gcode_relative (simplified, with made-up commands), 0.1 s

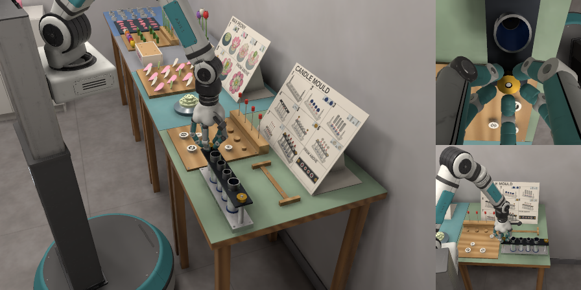R 350 -351 116, 0 0 -100, -45 89 0, 29, tips 0 -22 146, 21 -7 146, 13 18 147, -13 18 146, -22 -7 146. Camera -177 -1219 799, 45 69 -56, 84 -54 0

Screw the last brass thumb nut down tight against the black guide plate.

G91 G1 X0.0 Y-0.2 Z-0.4 A0.0 B0.0 C0.0 S28.8
